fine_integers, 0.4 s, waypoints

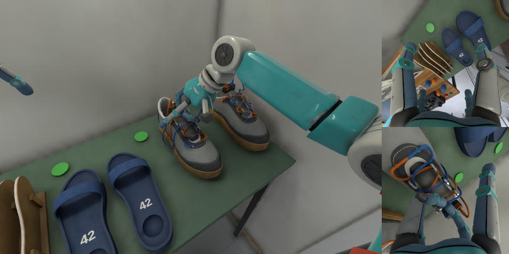R 474 -260 128, 42 33 -85, 86 15 49, 0, tips 0 -6 112, 85 0 118, 0 7 112, -82 0 119. L 479 88 312, 0 0 -100, 0 -100 0, 126, tips 0 73 123, 73 0 123, 0 -73 123, -73 0 123. Base. Head -36 44. Camera 142 -48 462, 58 -42 -70, -59 -81 0
47416,-26020,12847,17890,22804,8150,32,0,-643,11170,8465,0,11776,0,728,11210,-8215,0,11907,47908,8846,31224,31413,0,-26,12610,0,7271,12312,7281,0,12308,0,-7280,12308,-7280,0,12308,0,0,0,-6286,7754

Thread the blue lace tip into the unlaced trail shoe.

46786,-26207,12937,15427,26081,7774,0,0,-173,10796,8634,0,11638,0,5,10673,-8207,0,11913,47920,8825,31223,31417,4,-22,12610,0,7274,12311,7282,0,12307,0,-7282,12307,-7282,0,12307,-1,0,0,-6279,7756
